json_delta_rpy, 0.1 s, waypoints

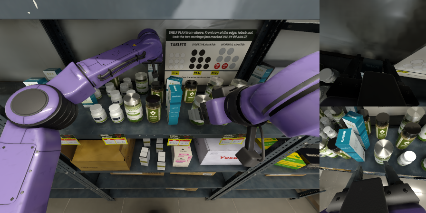R 370 -129 1332, 67 15 -73, 25 -97 2, 62. L 728 38 1361, 83 0 -56, 1 -100 0, 69. Base. Head 0 40. Camera 135 1 1552, 77 0 -64, 0 -100 0

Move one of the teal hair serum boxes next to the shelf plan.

{"right": {"position": {"x": 4.5, "y": 14.3, "z": 1.0}, "rotation": {"roll": 0.9, "pitch": -0.9, "yaw": -0.8}}, "left": {"position": {"x": 0.9, "y": -0.7, "z": 0.2}, "rotation": {"roll": 0.2, "pitch": 0.1, "yaw": 0.0}, "grip": 0.79}, "base": {"forward": -0.4, "left": 0.0, "turn_left": 0.0}, "head": {"pan": 0.0, "tilt": -0.2}}
